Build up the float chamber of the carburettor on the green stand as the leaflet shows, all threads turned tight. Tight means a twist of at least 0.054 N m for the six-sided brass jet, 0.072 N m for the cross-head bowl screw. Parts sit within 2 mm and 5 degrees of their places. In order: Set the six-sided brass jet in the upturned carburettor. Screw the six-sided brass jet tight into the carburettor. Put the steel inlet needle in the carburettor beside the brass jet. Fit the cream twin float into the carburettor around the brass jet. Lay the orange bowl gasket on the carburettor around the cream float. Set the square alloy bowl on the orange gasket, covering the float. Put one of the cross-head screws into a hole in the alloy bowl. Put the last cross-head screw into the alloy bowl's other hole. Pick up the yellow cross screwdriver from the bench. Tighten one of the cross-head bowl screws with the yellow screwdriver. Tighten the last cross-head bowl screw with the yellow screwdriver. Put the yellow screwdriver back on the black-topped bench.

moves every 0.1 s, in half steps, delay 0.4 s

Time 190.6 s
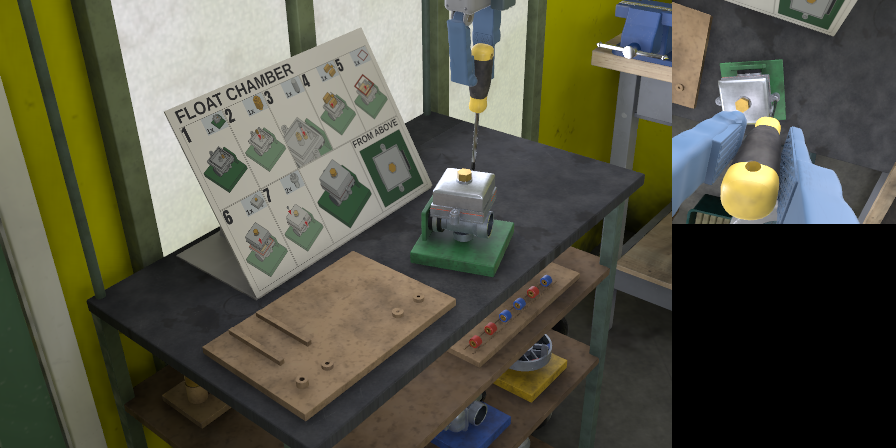C531 R544619547500600500567500574032e628554503

hold
R503500497
R505502496
R503502497
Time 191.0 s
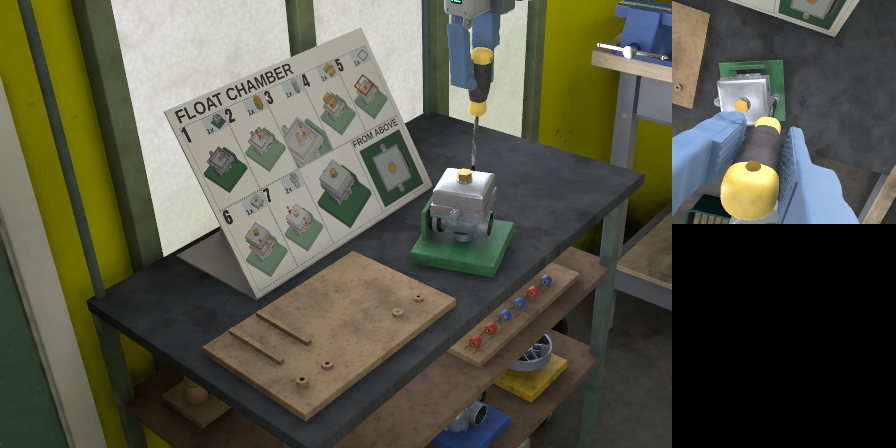C531 R544619547500600500567500575032e628555503

R502504499
R502506499
R502506499
hold
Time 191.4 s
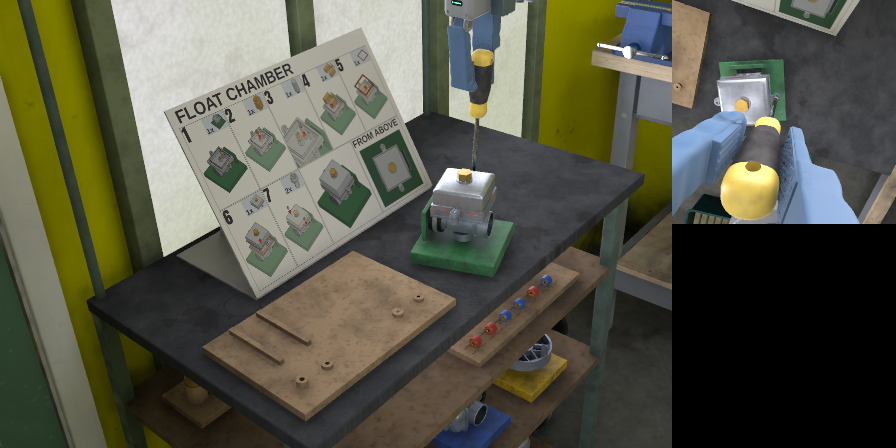C531 R544620547500600500567500575032e628554502

hold
R505502496500522500500
R506502493500550500500
R506502489500578500500
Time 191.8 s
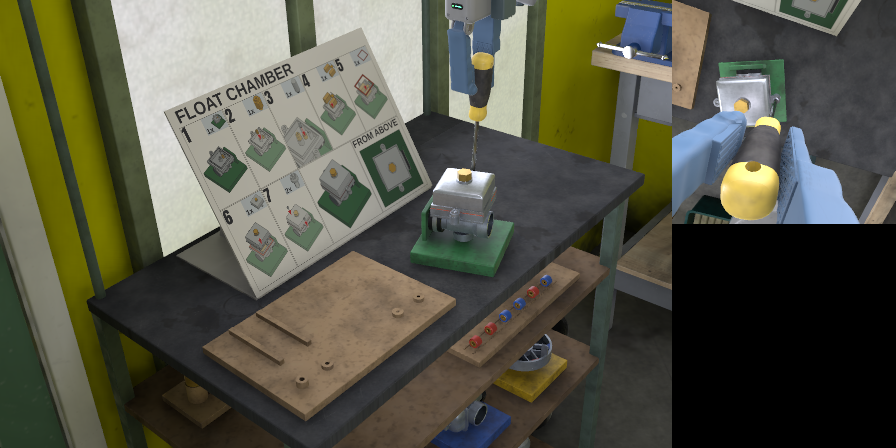C531 R544621547500600500567500575032e628554502

R504502485499600498500
R503500483500610500500
R501500482500610500500
R497500484498610501500
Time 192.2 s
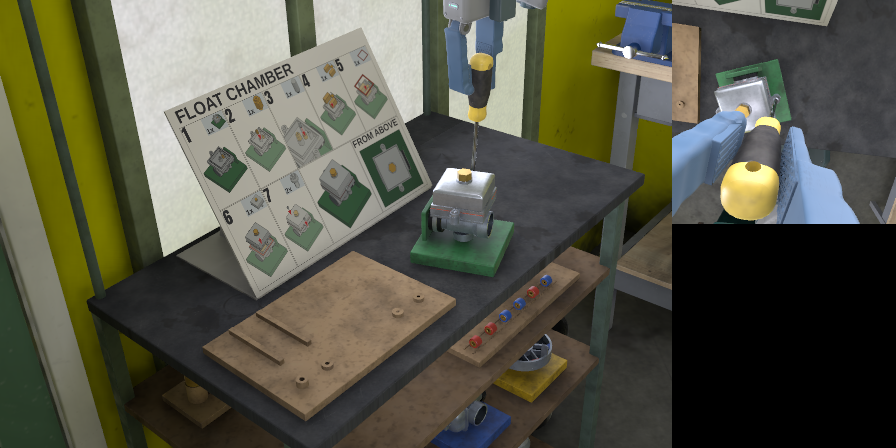C531 R545621546500600500587500549032e629554502

R494500485498612501500
R493500488498612501500
R491500489498610501500
R488500492498610501500
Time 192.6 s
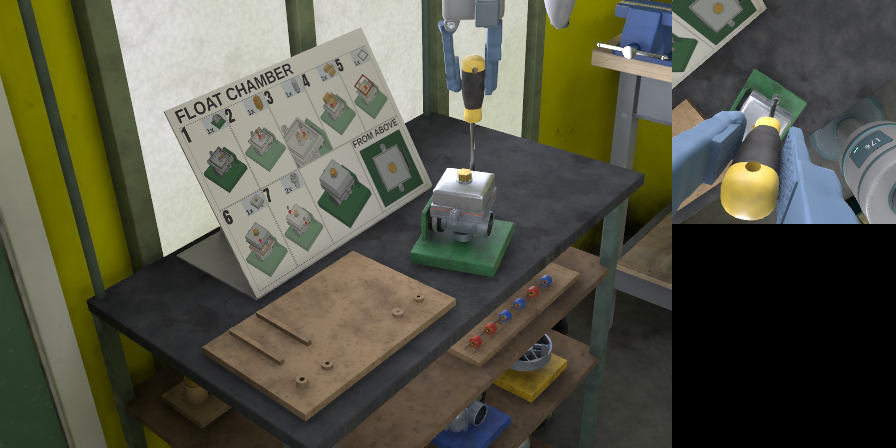C531 R545621543500600501595500470032e630554500

R487500495498610501500
R487500499498612501500
R487500501499612503500
R489500505499612503500
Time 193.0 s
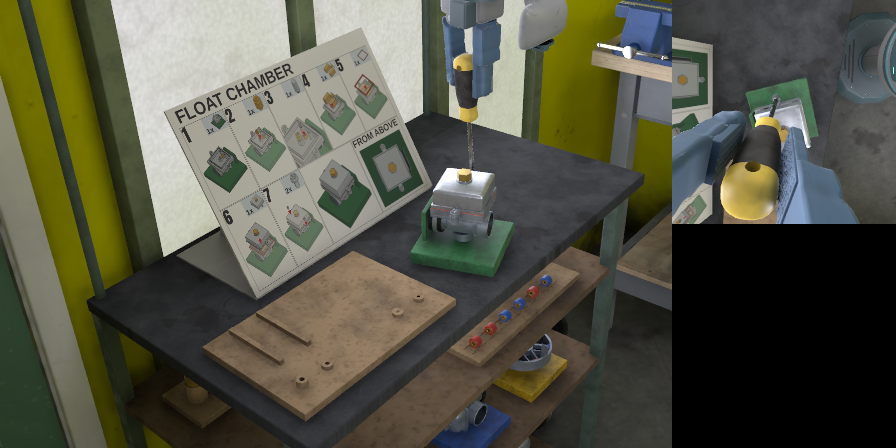C531 R542621541500600501543501410032e628554500

R490500507499610503500
R491500510499610503500
R494500511501612502500
R497500512501612502500
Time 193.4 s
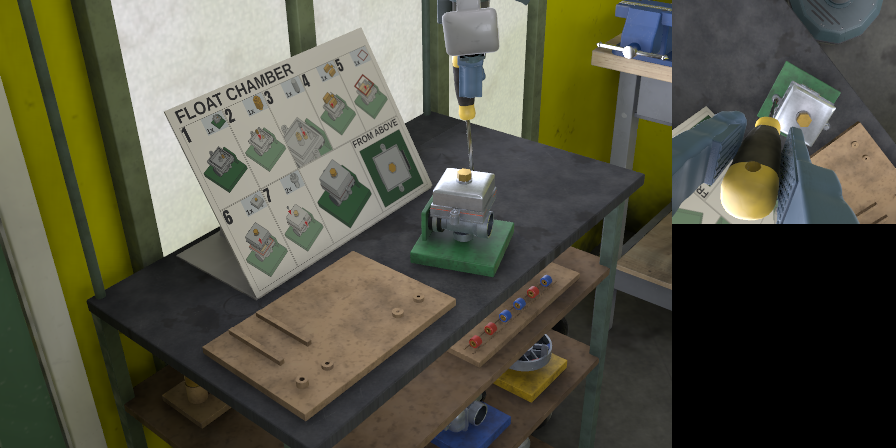C531 R539621541501600501463501407032e625555502

R499500513501610502500
R502500514501610502500
R506500513501612502500
R509502511501612502500
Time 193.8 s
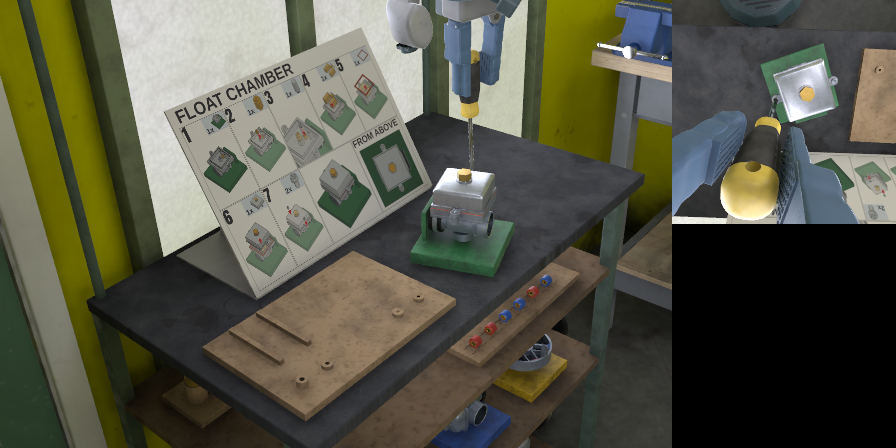C531 R538621544501600500407501464032e623556503

R511502510501612502500
R512502508500612500500
R513502505500610500500
R514502502502610499500
